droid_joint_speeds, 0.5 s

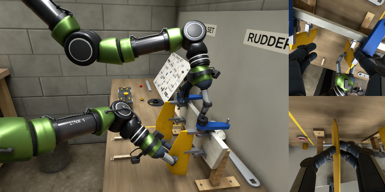R joints -39 12 67 -61 -70 -29, 607 29 106, 72 18 -67, -24 97 1, 1, tips 0 -9 145, 12 10 147, -12 8 147. L joints -6 36 68 34 -89 115, 684 100 251, -2 4 -100, 25 -97 -5, 83, tips 0 47 146, 12 -53 146, -12 -53 147. Torso joints 777. Base. Camera 439 -392 539, 14 89 -43, 99 -14 3

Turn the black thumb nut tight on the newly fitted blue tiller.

[-0.01, -0.01, 0.02, 0.00, -0.01, 0.00, 1.00, 0.000, 0.000, 0.000, 0.000, 0.000, 0.000, 0.000, 0.000, 0.000, -0.09, -0.04, 0.08, -0.02, 0.02, 0.09, 0.25, 0.000, 0.014, -0.002, 0.000, 0.000, 0.000, 0.000, 0.000, 0.000, 0.000, 0.001, 0.000, 0.000]
